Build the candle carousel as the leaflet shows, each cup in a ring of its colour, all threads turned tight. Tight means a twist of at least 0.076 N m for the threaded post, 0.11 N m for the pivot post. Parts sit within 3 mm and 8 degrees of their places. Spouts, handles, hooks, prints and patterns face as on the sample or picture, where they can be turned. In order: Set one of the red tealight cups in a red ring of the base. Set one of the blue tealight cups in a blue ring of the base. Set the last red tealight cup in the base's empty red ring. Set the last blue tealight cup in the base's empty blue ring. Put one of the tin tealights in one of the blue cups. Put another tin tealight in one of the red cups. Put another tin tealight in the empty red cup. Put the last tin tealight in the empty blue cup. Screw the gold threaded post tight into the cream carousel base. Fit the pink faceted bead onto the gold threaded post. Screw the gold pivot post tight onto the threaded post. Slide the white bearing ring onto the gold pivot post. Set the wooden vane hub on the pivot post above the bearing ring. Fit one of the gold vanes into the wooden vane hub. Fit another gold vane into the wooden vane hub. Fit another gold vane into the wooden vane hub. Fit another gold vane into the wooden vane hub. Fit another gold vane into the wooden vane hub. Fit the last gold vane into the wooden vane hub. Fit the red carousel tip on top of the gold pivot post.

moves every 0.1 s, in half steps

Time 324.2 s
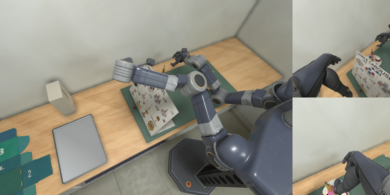C558 R555688446437576517523498597033t516513612i516578611m506544574r490541565l478539559e631703379 L488640370517597516528510405096t515512623i521394624m504394625r487393622l472396602e554622342

R576522551497490470500t501512491i501490494
R574524549495490466500t501511497i501491499
R573524548495490466500t501506499i501495500
R570524547495490466500t500501500i500496500e524484535
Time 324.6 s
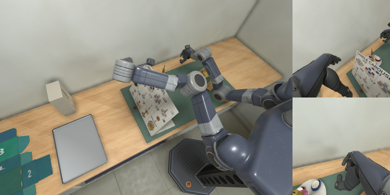C558 R572695456456589509515497599018t517524607i517569608m506544574r490541565l478539559e636701385 L488640370517597516528510405096t515512623i521394624m504394625r487393622l472396602e554622342

R570526547496490465500t500499500i500498500e524482535
R570526547496490465500t499500500e523484530
R573528548496490468500t500501500
R573530548496492468500t500503499i500496499m500500499
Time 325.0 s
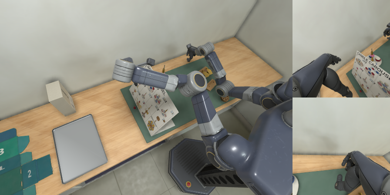C558 R587701466477597504507498600017t516523607i517568608m506544574r490541565l478539559e642698392 L488640370517597516528510405096t515512623i521394624m504394625r487393622l472396602e554622342

R574530549496492471500t501503500i500500499m501500500
R576532551496492475500t500503499i500498499m500500499
R577532550498494481500t501501500i500502500m500500501
R579534548499496486500
